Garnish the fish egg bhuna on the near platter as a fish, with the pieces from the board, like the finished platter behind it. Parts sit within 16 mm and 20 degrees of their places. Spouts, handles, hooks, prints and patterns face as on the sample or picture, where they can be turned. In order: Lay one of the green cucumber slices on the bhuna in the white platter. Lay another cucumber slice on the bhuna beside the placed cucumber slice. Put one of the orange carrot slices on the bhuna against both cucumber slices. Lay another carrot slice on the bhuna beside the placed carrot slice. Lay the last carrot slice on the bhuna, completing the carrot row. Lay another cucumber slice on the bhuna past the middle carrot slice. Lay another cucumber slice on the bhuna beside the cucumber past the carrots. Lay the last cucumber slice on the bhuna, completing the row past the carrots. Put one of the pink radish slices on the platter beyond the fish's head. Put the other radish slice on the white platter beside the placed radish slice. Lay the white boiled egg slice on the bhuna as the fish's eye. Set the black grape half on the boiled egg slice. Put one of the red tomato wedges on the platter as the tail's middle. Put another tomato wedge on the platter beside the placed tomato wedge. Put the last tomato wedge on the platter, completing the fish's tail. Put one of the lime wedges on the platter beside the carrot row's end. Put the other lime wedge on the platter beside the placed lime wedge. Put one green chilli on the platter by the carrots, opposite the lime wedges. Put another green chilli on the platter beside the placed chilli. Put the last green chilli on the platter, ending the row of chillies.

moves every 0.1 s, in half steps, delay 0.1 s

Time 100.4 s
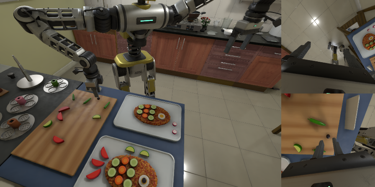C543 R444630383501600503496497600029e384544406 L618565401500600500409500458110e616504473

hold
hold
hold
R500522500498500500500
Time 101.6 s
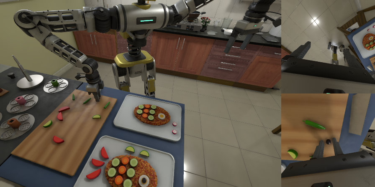C543 R444639383500600500496500600029e385546401 L618565401500600500409500458110e616504473

hold
hold
R500498500
R500488500
R500474500
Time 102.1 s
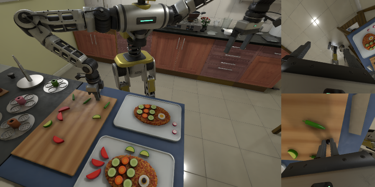C543 R444639384500600500496500600014e385546402 L618565401500600500409500458110e616504473

R500462500502500500500
R500458500506500499500
R500472500
R500490500
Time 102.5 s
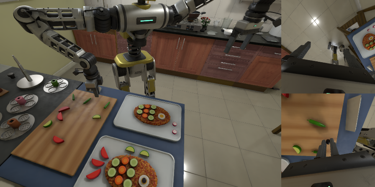C543 R444631383501600502497498600014e384544405 L618565401500600500409500458110e616504473

hold
hold
R517490494
R537482486
R556476479498500502500
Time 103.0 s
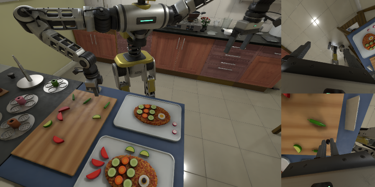C543 R445630383501600503497497600014e384544405 L618565401500600500409500458110e616504473

R572476475496500502500
R585482472496500500500
R593492467e565534408
R597498466e580528408
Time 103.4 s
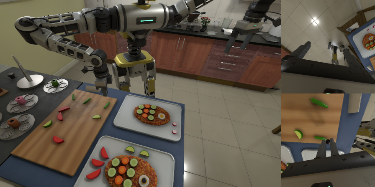C543 R460625378500600501496499600014e392552390 L618565401500600500409500458110e616504473

R596500464e585524417
R597500466e588524429
R597500466e591518439
R597500466
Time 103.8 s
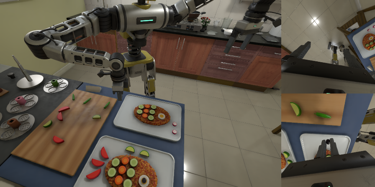C543 R481625370500600501497499600014e410557372 L618566401500600500409500458110e616504473

R597500466
R597500466
R597500466
R596500464
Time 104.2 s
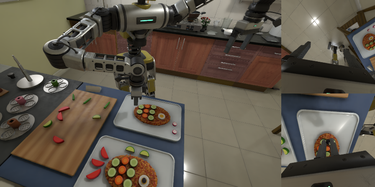C543 R502625363499600501497499600014e431561362 L618565401500600500409500458110e616504473

R594500464
R587504469
R579510472
R566516476
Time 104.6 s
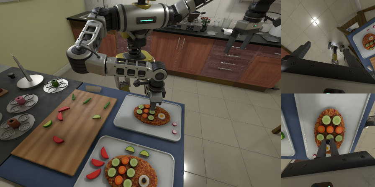C543 R523625355499600501497499600014e451562359 L618566401500600500409500458110e616504473

R550522482
R527528489
R507530495
R500524498
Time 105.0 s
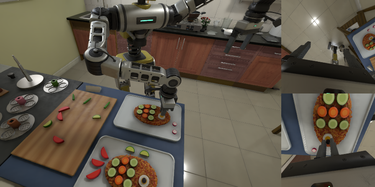C543 R534630352499600501497499600014e463565360 L618566401500600500409500458110e616504473

R498516500498500498507
hold
R500502500500500500500
R500500500
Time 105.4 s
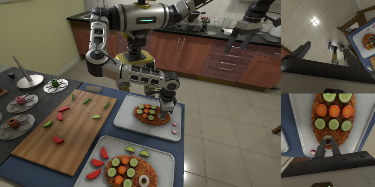C543 R534634351500600500497500600021e463566360 L618565401500600500409500458110e616504473

hold
hold
R500484500
R496470500500502500500
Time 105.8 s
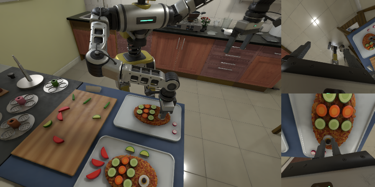C543 R534633351500600500497500600021e463566360 L618565401500600500409500458110e616504473

R476464499500510500500
R449468498500518500514
R425476497500522500500
R409486497500522500500
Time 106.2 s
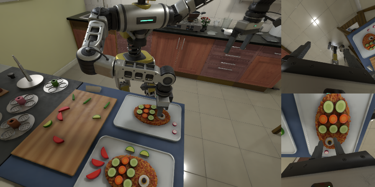C543 R526626351500600500506500600035e457563359 L618566401500600500409500458110e616504473

R397494498502522500500
R391500499502522502500
R389502497500522502500
R391500497500522500500
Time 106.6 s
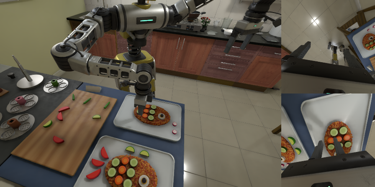C543 R504625351500600500522500597035e436561361 L618565401500600500409500458110e616504473

R391500497500522500500
R389500497500522502500e409478545
R389500495500524502500e413472551
R391500495502524500500
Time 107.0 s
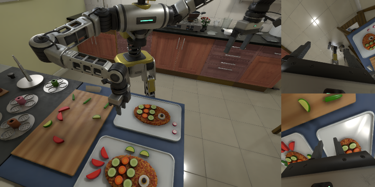C543 R480625350500600499539501592035e414558369 L618566401500600500409500458110e616504473

R391500497502522500500
R389500497500522500500
R391500497500522500500
R391500497500522502500
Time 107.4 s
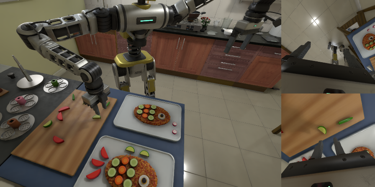C543 R455625349501600500554500584035e397553383 L618565401500600500409500458110e616504473

R389500497500522502500
R389502497500522500500
R389502497500522500500
R391504497500522500500
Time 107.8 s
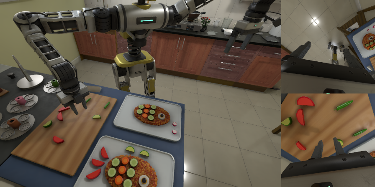C543 R431625349500600500567500574035e387547398 L618565401500600500409500458110e616504473

R397508496500522500500
R407514497500522502500
R425520499500524502500
R447522498500522500500e495502511
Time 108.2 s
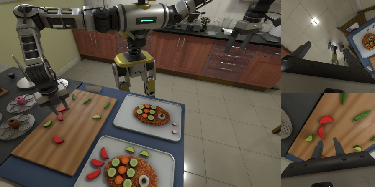C543 R410627348500600500579500561035e383543408 L618565401500600500409500458110e616504473

R470520500500516500500
R486516498500510500500
R496510500500506502500
R500504500
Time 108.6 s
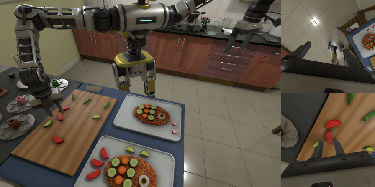C543 R404631348500600500585500552035e383543408 L618565401500600500409500458110e616504473

hold
hold
R500522502
R500544504
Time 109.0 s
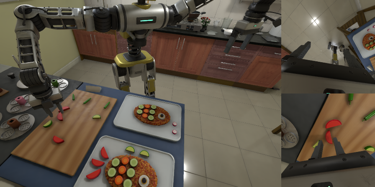C543 R404632348500600500586500552035e383543408 L618565401500600500409500458110e616504473

R500540502
R500524500
hold
hold
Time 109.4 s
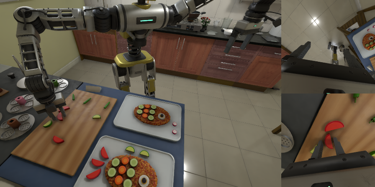C543 R404639348500600500586500552035e384544405 L618565401500600500409500458110e616504473

R500500500500500498484
hold
hold
hold
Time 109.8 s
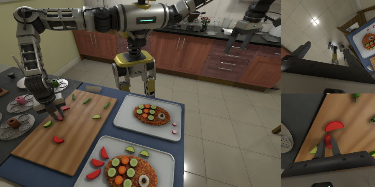C543 R404639348500600500585500552020e384544405 L618565401500600500409500458110e616504473

R500498500
R500488500
R500474500
R500462500
R500458500
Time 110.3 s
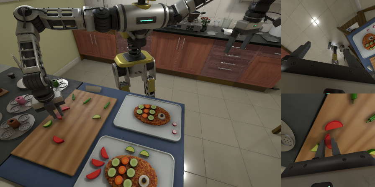C543 R404636348500600500585500552020e383544406 L618565401500600500409500458110e616504473

R502472500
R500490500
hold
hold
R521490504500490502500
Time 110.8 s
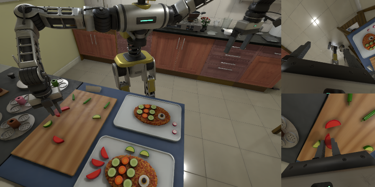C543 R404631348500600500585500552020e383542409 L618565401500600500409500458110e616504473

R543480509500480502500
R564476512500478500500
R577476517500478500500
R593484519500478500500
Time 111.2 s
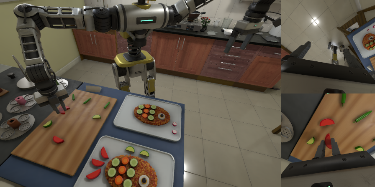C543 R412627350500600500579500561020e383542409 L618565401500600500409500458110e616504473

R603494522500478500500
R605498522500476498500
R605500522500476498500
R605500522500478500500
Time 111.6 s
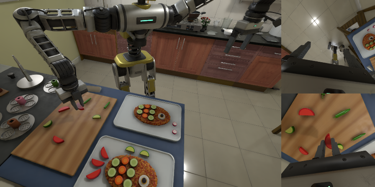C543 R434625354500600500567500574020e385545402 L618566401500600500409500458110e616504473

R607500521500478500500
R607500521502478500500
R608502523502478500500e556530427
R605502522500478498500e566522428
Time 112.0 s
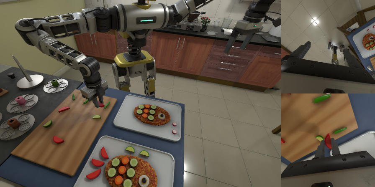C543 R457625359500600500554500584020e393552388 L618565401500600500409500458110e616504473

R603506520500478498500
R595518521500478500500
R581532518500478500500
R558544511500478500500
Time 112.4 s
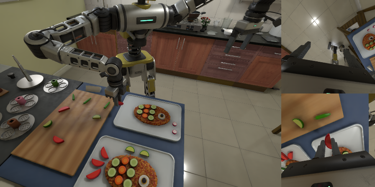C543 R479627364500600500539500592020e409558373 L618565401500600500409500458110e616504473

R535548508500478498500
R517542504500486498500
R504534502
R502524498
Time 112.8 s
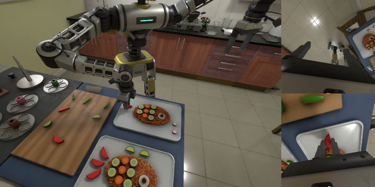C543 R488636366500600500525500597020e418564368 L618565401500600500409500458110e616504473

R500516500500500500505
R500508500
hold
hold
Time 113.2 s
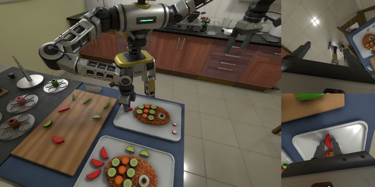C543 R488640366500600500525500597025e419566369 L618565401500600500409500458110e616504473

R500484500
R498468498
R489454493500502500500
R476446485500504500510
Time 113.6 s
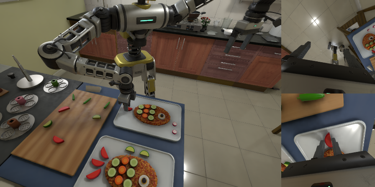C543 R488637365500600500525500597025e418564369 L618565401500600500409500458110e616504473

R456450471
R439458459500502500500
R423474449500504500500
R414488442500504500500
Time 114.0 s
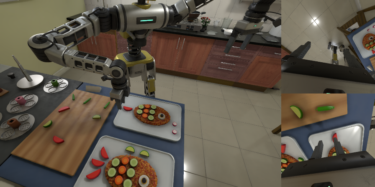C543 R479626360500600500527500596035e409558373 L618566401500600500409500458110e616504473

R410498440500504500500
R410500440500504502500
R410500440500504502500
R410500440500504500500
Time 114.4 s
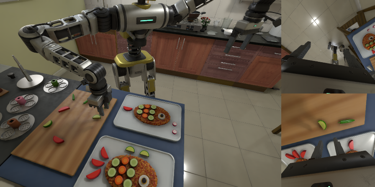C543 R460625347500600500530500595035e399554381 L618565401500600500409500458110e616504473

R410500438
R410500438500504500500
R410502440
R412504442498504500500
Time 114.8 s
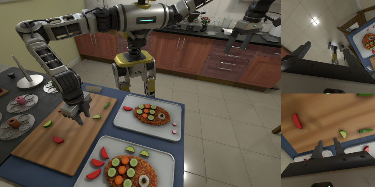C543 R440625334500600500533499594035e395552386 L618565401500600500409500458110e616504473

R419508443
R426514451500504502500
R441520461500504502500e510502487
R456522471
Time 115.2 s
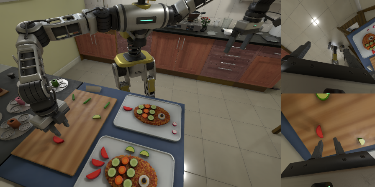C543 R422627322500600500536500593035e395552386 L618565401500600500409500458110e616504473

R476518481498504500500
R489518493
hold
R500502500
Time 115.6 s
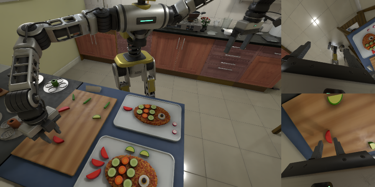C543 R416631317500600500538500592035e397553383 L618565401500600500409500458110e616504473

hold
hold
R500524500
R500544500
R500542500
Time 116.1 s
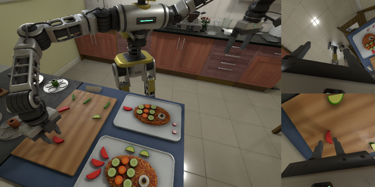C543 R416633317500600500538500592035e398554383 L618565401500600500409500458110e616504473

R500524500
R500510500
hold
hold
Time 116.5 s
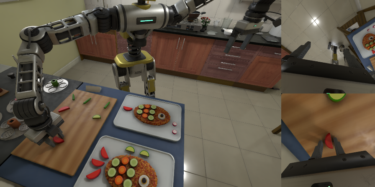C543 R416639317500600500538500592035e399556382 L618565401500600500409500458110e616504473

R500500500500500500484
hold
hold
hold
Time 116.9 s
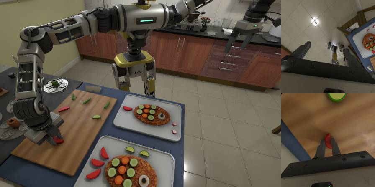C543 R416639317500600500538500592020e399556382 L618565401500600500409500458110e616504473

R500498500
R500488500
R500474500
R500462500
R500456500
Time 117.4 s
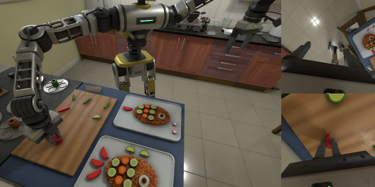C543 R416636317500600500538500592020e398555382 L618565401500600500409500458110e616504473

R500470500
hold
hold
hold
R517492510500490500500
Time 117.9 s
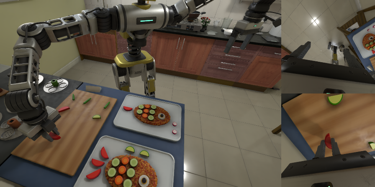C543 R416631317500600500538500592020e397553383 L618566401500600500409500458110e616504473

R537482520500478500500
R554474528500474500500
R567474534500474500500
R580482543500474500500
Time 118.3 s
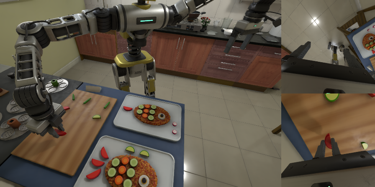C543 R423627321500600500526500597020e396552385 L618565401500600500409500458110e616504473

R588494548502474500500
R591500550502474500500
R593500549500474500500
R593500549500474500500e521500475
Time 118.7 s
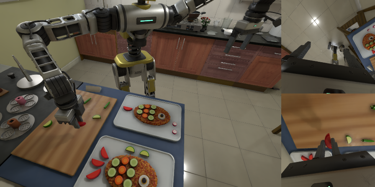C543 R441625331500600500506500600020e396552384 L618565401500600500409500458110e616504473

R592500547502474500500e527502471
R592500547502474500500
R591502550500472500500
R591502550500472498500
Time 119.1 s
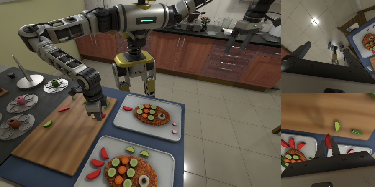C543 R462625341499600500487500599020e402554378 L618565401500600500409500458110e616504473

R590508548500474498500
R582520545500474500500
R569534538502474500500
R548544527502474500500
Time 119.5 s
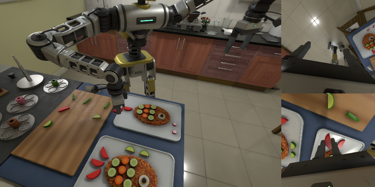C543 R481627352500600500467500594020e412558370 L618566401500600500409500458110e616504473

R530548515500476500500
R515542506500484498500
R504534502
R500522500500500500500
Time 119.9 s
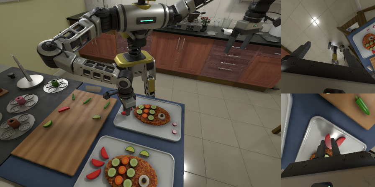C543 R488637356500600500451500587020e420563367 L618566401500600500409500458110e616504473

R498514500500502500505
R500508500
R500502500500500500500
R500500500
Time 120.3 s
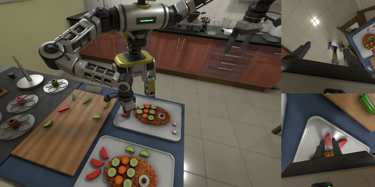C543 R488640356500600500452500588025e420565367 L618565401500600500409500458110e616504473

hold
hold
R500484500
R498468500
R488454499
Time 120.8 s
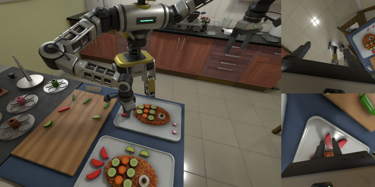C543 R488639356500600500451500587025e420564367 L618566401500600500409500458110e616504473

R474448501500498500510
R450450504
R426458505
R408472505
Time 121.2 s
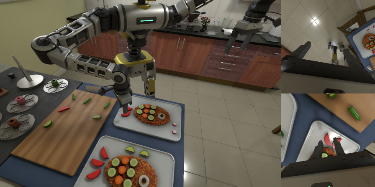C543 R482629356500600500451500587035e413559370 L618566401500600500409500458110e616504473

R400488508500498500500
R396498508
R394500507500498502500
R394500507500498502500
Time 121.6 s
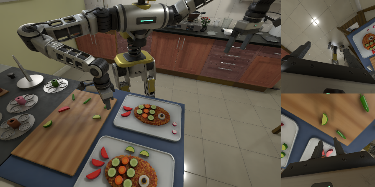C543 R461625358501600500450500587035e396553384 L618565401500600500409500458110e616504473

R394500507500498500500
R394500507
R394500507500498500500e467474577
R396502506e475480574
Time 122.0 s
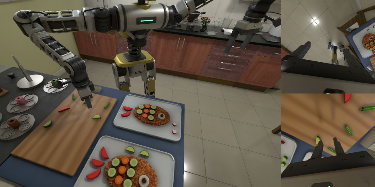C543 R438625359500600500449500586035e385545402 L618565401500600500409500458110e616504473

R396504506
R402510508500498502500
R412514507
R430520504
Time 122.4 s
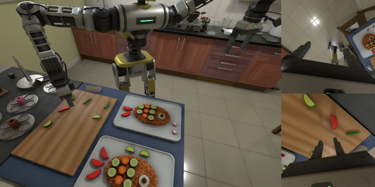C543 R416626361500600500448500585035e381541416 L618565401500600500409500458110e616505473

R448522502500498500500
R470520502
R486516502
hold
